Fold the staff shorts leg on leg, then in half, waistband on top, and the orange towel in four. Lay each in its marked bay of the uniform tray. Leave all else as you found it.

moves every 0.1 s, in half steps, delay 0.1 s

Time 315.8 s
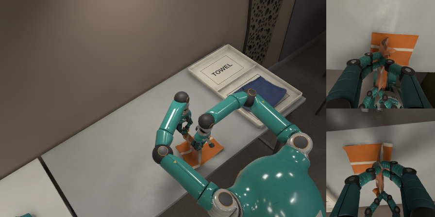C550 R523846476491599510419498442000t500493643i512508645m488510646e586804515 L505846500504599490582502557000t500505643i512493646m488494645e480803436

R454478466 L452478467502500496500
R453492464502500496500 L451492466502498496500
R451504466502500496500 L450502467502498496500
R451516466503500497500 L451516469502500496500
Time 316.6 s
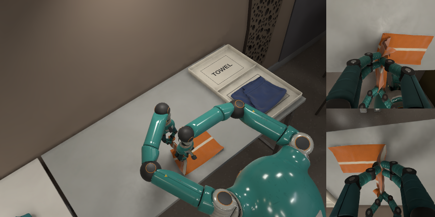C550 R504850462497599514418506443000t500493643i512508645m488510646e568801493 L485850486511599495581494558000t500505643i512493646m488494645e467806416

R473532481 L474532483502498496500
R482526486502500499500 L482526489
R489520491 L488518492
R495512497 L493510495
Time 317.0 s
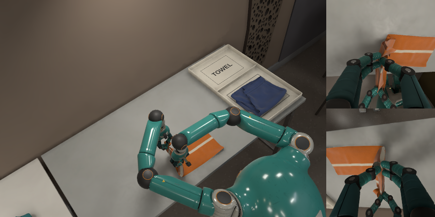C550 R499855459499599515418508443000t500493643i512508645m488510646e564804487 L481855483513599495581492558000t500505643i512493646m488494645e465809412

L497504500
hold
R500500500
hold
R502500499 L501500502
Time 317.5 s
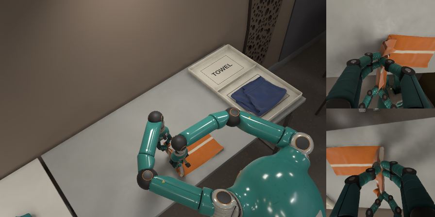C550 R499856459499599515418508443000t500493643i512508645m488510646e564805487 L480856482513599495581493558000t500505643i512493646m488494645e465809412

R512500508e508494515 L511500509
R524500519497500503500e519494537 L524500519500502503500
R537500526497500505500 L538502528497502505500
R546500531495500507500 L547502536497500505500
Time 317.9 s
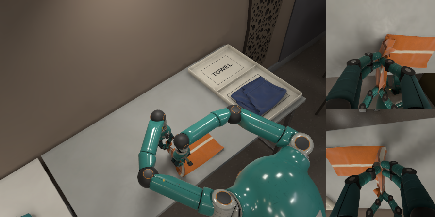C550 R504856462497599514418505443000t500493643i512508645m488510646e568804494 L485856486510599495581495558000t500505643i512493646m488494645e467809416

R549504534494500505500 L550504536494500505500
R549502534495500504500 L549500537495500507500
R549502534495498504500 L549502534497502505500
R550502533494498505500 L549504534497502505500
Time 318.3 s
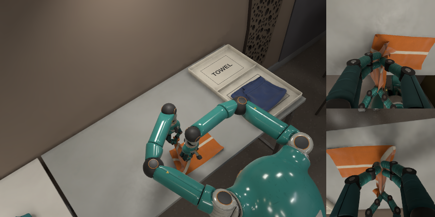C550 R514857469492599511418500442000t500493643i512508645m488510646e578806508 L496857493506599491582500557000t500505643i512493646m488494645e473809427

R552502534494500505500e553502552 L550502536497500505500
R549502534497500505500 L550504536497500505500e537492548
R543502531497500505500 L543502531497500505500
R538502525 L537502526497500505500
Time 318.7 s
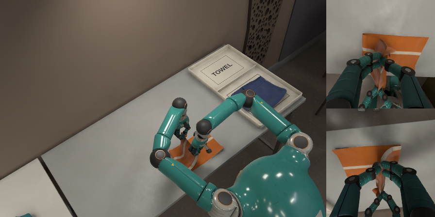C550 R524857477487599508419494442000t500493643i512508645m488510646e590807518 L506857501502599488582505557000t500505643i512493646m488494645e480808438

R529502517498498501500 L527504519
R519500513498498501500 L519502513500502503500
R511500506 L509500508
L503500503500500500500
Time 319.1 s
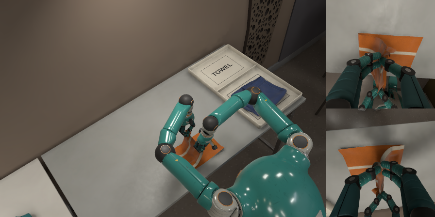C550 R529857480486599507419492442000t500493643i512508645m488510646e595808522 L510857504500599487582508557000t500505643i512493646m488494645e484808442

R500500500
hold
hold
R505498503498500501500 L504500505
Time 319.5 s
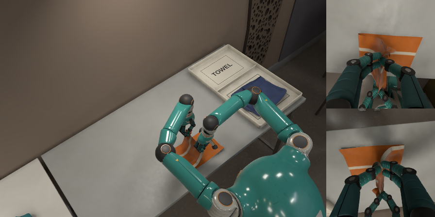C550 R529857480486599507419493442000t500493643i512508645m488510646e595808522 L510857504500599487582508557000t500505643i512493646m488494645e484808442

R508496506 L509500508498500501500
R512492511 L514498509
R516490512498500501500 L515498511498500501500
R516490512 L516498512
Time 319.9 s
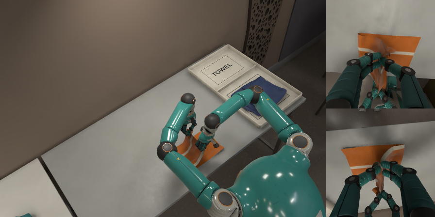C550 R532856482485599506419491442000t500493643i512508645m488510646e599808524 L513857506499599486582509557000t500505643i512493646m488494645e487807445

R515490514 L516500512498500501500
R513492512 L513500512
R512492511498500501500 L511500509
R509494508 L508500506
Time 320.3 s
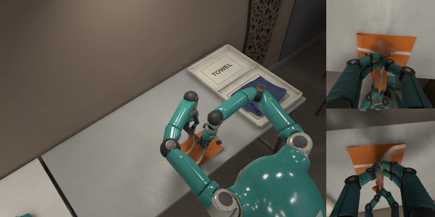C550 R535854485484599505419490442000t500493643i512508645m488510646e603807526 L516857508499599485582510557000t500505643i512493646m488494645e490807447

R507496505 L507500505
hold
L500500500498500501500
R500500500
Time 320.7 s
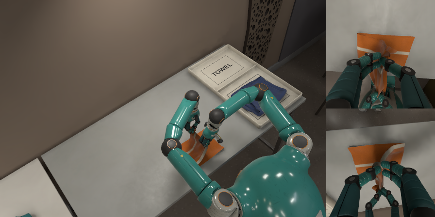C550 R535854485484599505419490442000t500493643i512508645m488510646e604807526 L517857509498599485582510556000t500505643i512493646m488494645e491807448

hold
L498500501
L494500500502500499500
R497500500 L490500495
R494502500 L485500492502500499500
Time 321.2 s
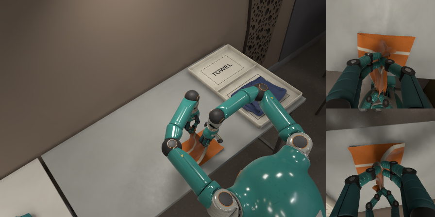C550 R535854485484599505419490442000t500493643i512508645m488510646e604807526 L516857509498599485582510556000t500505643i512493646m488494645e490807447

L482502492502500499500
R497502500 L483502493502500499500
R497502500 L486502493
R497500500 L489500494502500499500
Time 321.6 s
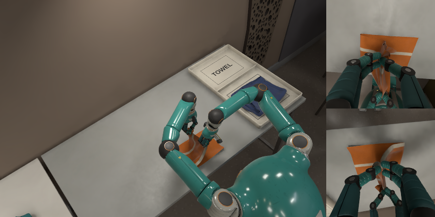C550 R534854485484599505419490442000t500493643i512508645m488510646e603807526 L513857507499599486582509557000t500505643i512493646m488494645e487808445

L492500497
hold
hold
hold
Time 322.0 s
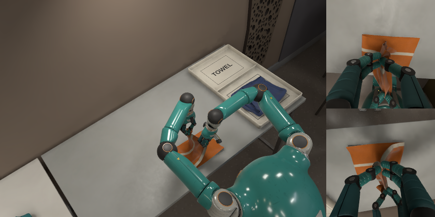C550 R534854486484599505419490442000t500493643i512508645m488510646e603807526 L511857506500599487582508557000t500505643i512493646m488494645e486808444

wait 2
R504508502 L504508505
R510518505498498501500 L514516509500500503500
R514526507 L520522514498500504500
R515530508497500503500 L523524517495500504500
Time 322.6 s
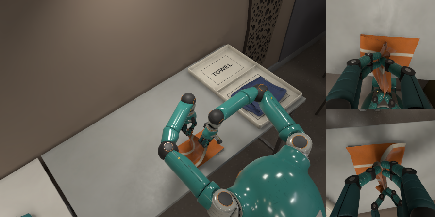C550 R536857486484599504420489441000t500493643i512508645m488510646e605810527 L514860508499599486582509557000t500505643i512493646m488494645e489809446

R515534508497500503500 L523528517495500504500
R516534510 L523530517497500505500
R515534508500500503500 L522530516498500504500
R515534508498500504500 L523530514498500504500
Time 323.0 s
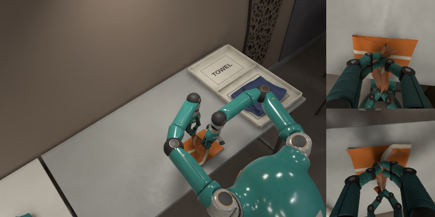C550 R539865488482598503420487441000t500493643i512508645m488510646e610815530 L519866511495598483582513556000t500505643i512493646m488494645e495812451

R514534509498498504500 L523530514498500504500
R515534508497498503500 L522530516498500504500
R515534508495500504500 L522532516498502504500
R514534507e525516507 L520532514498502504500
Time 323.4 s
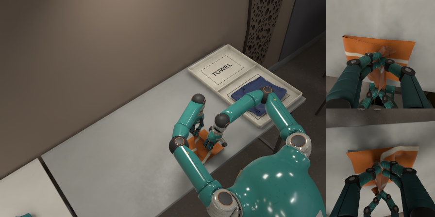C550 R542872490479598500421483441000t500493643i512508645m488510646e616820532 L524873515492598481581517556000t500505643i512493646m488494645e501815456

R514530507498500504500 L518528511498500504500
R510524505 L514522509
R507518505498498501500 L512516508498500501500
R505514503498498501500 L508514506
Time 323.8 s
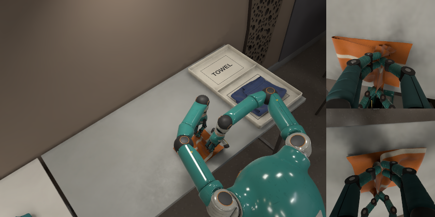C550 R544878491477597499422481441000t500493643i512508645m488510646e620823533 L527878517490598480581519555000t500505643i512493646m488494645e506818459

hold
hold
hold
hold
hold
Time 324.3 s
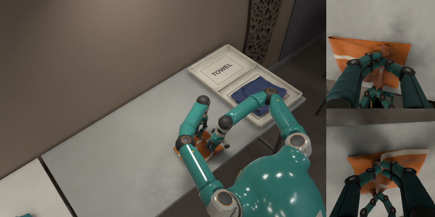C550 R544879492477597499422481441000t500493643i512508645m488510646e621823533 L527879517490597480581520555000t500505643i512493646m488494645e507819459

R496486495 L495486497502500499500
R491472492503502497500 L488472492
R482460489503502495500 L479458489503500497500
R478452487503500495500 L474450486503500495500
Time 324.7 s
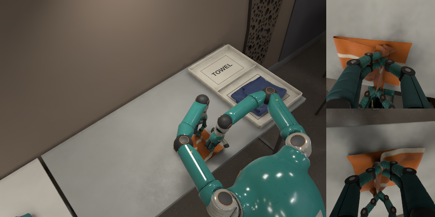C550 R542872490479598500421483441000t500493643i512508645m488510646e617820532 L524872515492598482581517555000t500505643i512493646m488494645e503816457

R477450486503500495500 L470448484505498493500
R473452484505502493500 L469450482505498493500
R470452481505502493500 L467452481503500495500
R469454480505502496500 L463452479503500495500
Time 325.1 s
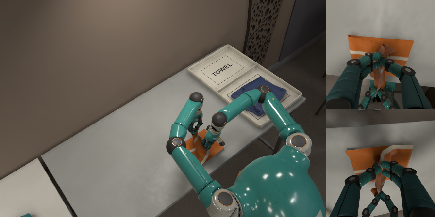C550 R537863487483598503420488442000t500493643i512508645m488510646e607813528 L519863512496599484582512556000t500505643i512493646m488494645e495811451

R467458481505502496500 L462454478503500495500
R466460479505500493500 L462458478503500495500
R463460479503500495500 L459460478503498495500
R460462476503500497500e455466467 L458460476503498495500
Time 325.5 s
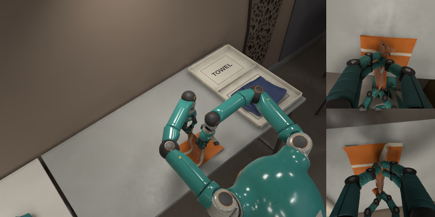C550 R529854483487599506419493442000t500493643i512508645m488510646e596807523 L511854507500599487582507557000t500505643i512493646m488494645e487806444

R458464476503500497500 L456462477502500496500
R458466476505502496500 L456464477502500496500
R455468476505502496500 L455468476502500496500e475476466
R453472474503500497500 L452472476502500496500e476470460
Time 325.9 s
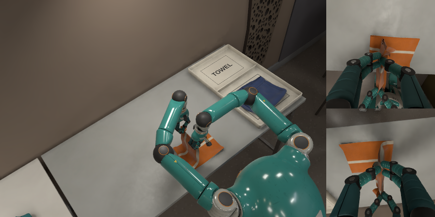C550 R519846477490599509418497442000t500493643i512508645m488510646e586801514 L500846501504599489582503557000t500505643i512493646m488494645e481802437

R452478473502500496500 L451478474503498495500e474480462
R449486473503500495500 L449486473505498496500e471492461
R448504471505500496500 L449504473503500495500e470506463
R452520473505502496500 L451518474503500495500e471512464
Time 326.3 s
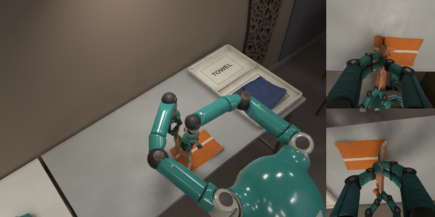C550 R509843472494599511418501442000t500493643i512508645m488510646e576798503 L491844496507599492582499558000t500505643i512493646m488494645e475800428

R462528478505502496500 L459526478e477514467
R471526483 L470526484503500497500
R478522487502500499500 L479524489503500497500
R485518492 L485518492
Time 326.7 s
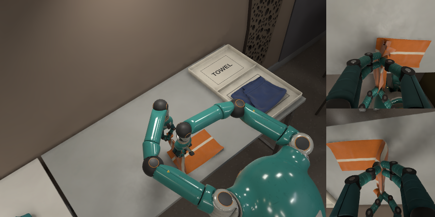C550 R502849468497599513418504443000t500493643i512508645m488510646e569801495 L484849492510599494582496558000t500505643i512493646m488494645e471803422

R493512495
hold
hold
hold
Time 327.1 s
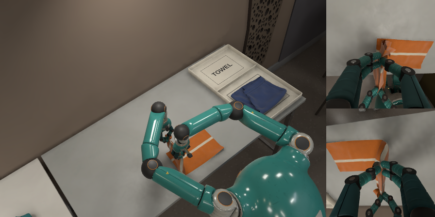C550 R502850467497599513418505443000t500493643i512508645m488510646e569801494 L483850491510599494581495558000t500505643i512493646m488494645e470804421

hold
R509506508 L509508508
R520512517500498503500 L520514517498500501500
R531518523498498504500 L531518523497500503500
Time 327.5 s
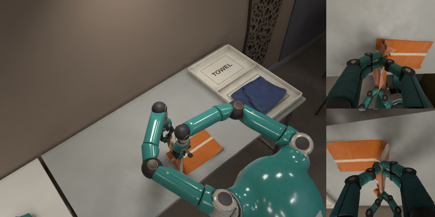C550 R503851469496599513418504443000t500493643i512508645m488510646e570802497 L485852493509599494582496558000t500505643i512493646m488494645e471804423

R537520526497498505500 L538518528497500503500
R539518529 L541518531497500503500
R542514530497500503500e542504548 L541516531497500503500
R542512530495500504500 L542512530497500505500
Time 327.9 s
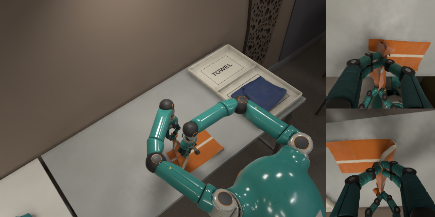C550 R512855475492599511418500442000t500493643i512508645m488510646e579805508 L493855499507599491582499558000t500505643i512493646m488494645e476806431

R542508530495498504500 L542510530497500505500
R542508530495498504500 L542508530497500505500
R542506530497500505500 L542506530497500505500
R537506526497500505500 L537504526497502505500
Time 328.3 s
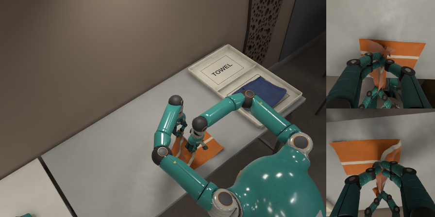C550 R521857481488599508419495442000t500493643i512508645m488510646e589807518 L502857505503599488582504558000t500505643i512493646m488494645e483806440

R530504522495498504500 L531504520497502505500
R523502517 L523502517
R518500511498500501500 L516500512498500501500
L508500506
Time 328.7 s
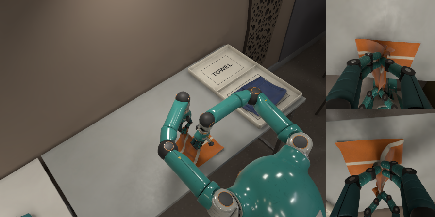C550 R526858485486599506420492441000t500493643i512508645m488510646e596808522 L508857509500599486582508557000t500505643i512493646m488494645e488806445

hold
R500500500 L500500500
hold
hold
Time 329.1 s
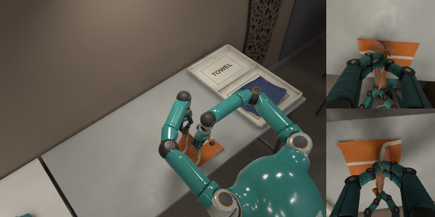C550 R526858485486599506420492441000t500493643i512508645m488510646e596808523 L508857509500599486582508557000t500505643i512493646m488494645e488806445

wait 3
R504500499 L504500499
R507500499 L508500501
R511500498498500501500 L514500501498500501500
R514500498 L516500500
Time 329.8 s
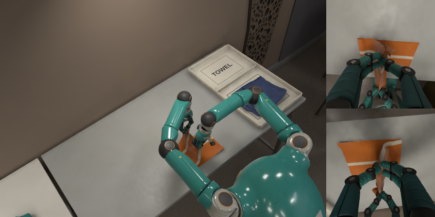C550 R528858485485599506419492441000t500493643i512508645m488510646e597809523 L509858509500599486582508557000t500505643i512493646m488494645e489806446

R514500498498500501500 L516502500500500503500
R511500498 L513500499
R507502499 L508500501
R504502499 L506500500
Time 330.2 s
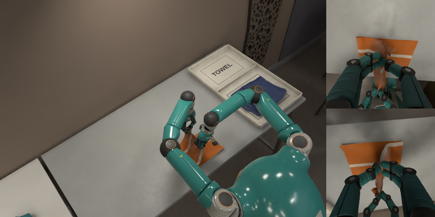C550 R530858485485599505420491441000t500493643i512508645m488510646e599809524 L512858509499599486582509557000t500505643i512493646m488494645e490806447

hold
R502500499
hold
hold
L500500500498500501500
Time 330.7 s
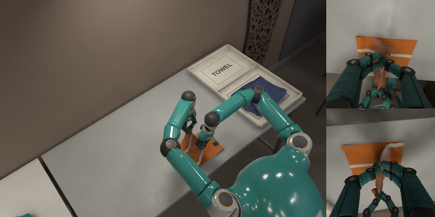C550 R531858485485599505420491441000t500493643i512508645m488510646e600809525 L513858509499599486582509557000t500505643i512493646m488494645e490806447

R500500500498500501500 L501502502
R505506503 L507508505
R512514505498500501500 L512516508498500501500
R516522510497500503500 L518522511
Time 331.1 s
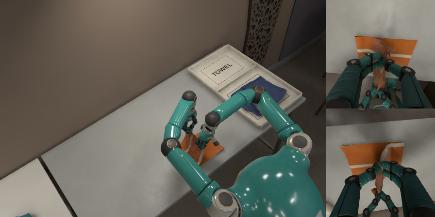C550 R532859485484599504420490442000t500493643i512508645m488510646e601810526 L514859510498599485582511557000t500505643i512493646m488494645e492807448

R519528513497500503500 L522528513497500503500
R521530511497500503500 L523530514498502504500
R519530510497500503500e526512512 L522530513498502504500
R519530510 L521530511497500503500
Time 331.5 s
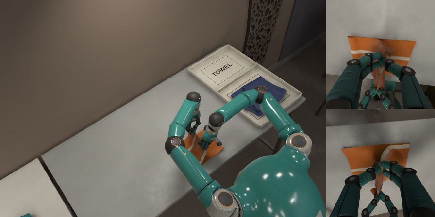C550 R536866488482598502420487442000t500493643i512508645m488510646e607814529 L519866513495598483582513556000t500505643i512493646m488494645e496810452

R519532510500500503500 L521532511
R519532510 L519532513500500503500
R518532511498500501500 L519534513
R516534510 L521534511
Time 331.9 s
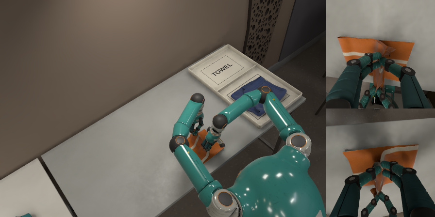C550 R540873490481598502420485442000t500493643i512508645m488510646e613818531 L523873515494598482582515556000t500505643i512493646m488494645e501814456

R516534510498500501500 L518534511
R515530505 L515530508498500501500
R512524505 L514526507
R510518505498498501500 L510520505
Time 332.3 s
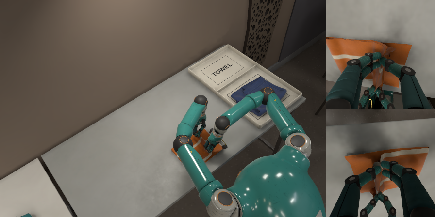C550 R543879492480598501420484442000t500493643i512508645m488510646e617822532 L526879517493598481582516556000t500505643i512493646m488494645e505818458

R505514503 L505514503
R504508502500500500500
hold
R500500500
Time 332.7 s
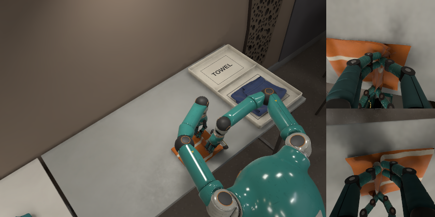C550 R544881492480598501420484442000t500493643i512508645m488510646e618823532 L527881518493598481582516556000t500505643i512493646m488494645e506819458

hold
L501500502
R500502500503500497500 L501502502503500497500
R503506500505500496500 L503506503503500495500
R504510502506500492500 L503508503506498492500
R504512502508502491500 L505510503508498491500
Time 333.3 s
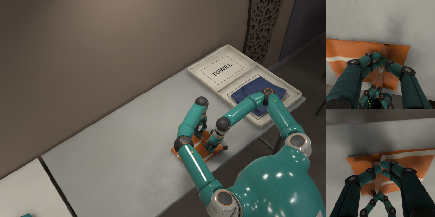C550 R544882492482598503420487441000t500493643i512508645m488509646e616823532 L528882518496598483582513556000t500505643i512493646m488494645e504819458

R504510502508502491500 L503508503508498491500
R504508502506502492500 L503508503506500492500
R503506500505500493500 L503506503505500493500
R502506499 L501504502503500495500
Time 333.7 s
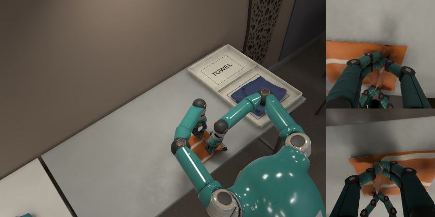C550 R545884493489599508419495442000t500493643i512508645m488509646e613823531 L529884519502599488582505557000t500505643i512493646m488494645e501821456

R502504499502500499500 L500502500
hold
hold
R500500500
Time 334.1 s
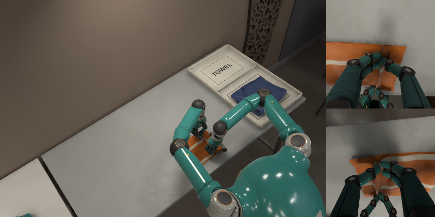C550 R545885493490599509419497442000t500493643i512508645m488509646e612823531 L529884519504599489582503557000t500505643i512493646m488494645e500821455

R500502500 L500502500
R500504500 L500504500
R500506500 L500506500
R503506500 L500508503
R500500500 L500500500
